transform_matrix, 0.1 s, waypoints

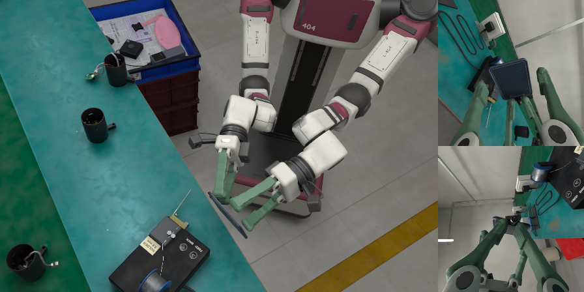R 665 -154 204, 99 6 -10, -12 31 -94, 13. L 698 -101 215, 72 -63 -29, 12 -30 95, 92. Camera 1068 -109 976, -56 -9 -83, -25 97 6
right matrix: 0.026 -0.116 0.993 0.665 -0.950 0.307 0.061 -0.154 -0.312 -0.945 -0.102 0.204; gripper: 0.013
left matrix: 0.685 0.122 0.718 0.698 0.715 -0.297 -0.632 -0.101 0.136 0.947 -0.291 0.215; gripper: 0.092

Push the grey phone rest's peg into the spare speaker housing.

right matrix: 0.027 -0.116 0.993 0.665 -0.949 0.308 0.061 -0.155 -0.313 -0.944 -0.102 0.204; gripper: 0.000
left matrix: 0.671 0.126 0.731 0.716 0.730 -0.287 -0.621 -0.114 0.131 0.950 -0.284 0.208; gripper: 0.052
